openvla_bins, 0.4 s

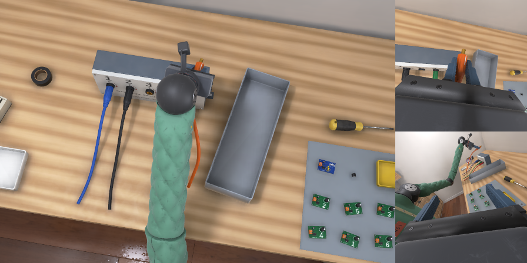R 788 208 946, -98 -14 14, 20 -77 60, 110. L 0 -156 1130, 22 -36 91, 96 26 -12, 21. Camera 1280, 2 -34 -94

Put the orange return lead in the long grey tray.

129 128 128 128 128 128 255 203 112 135 131 131 146 23
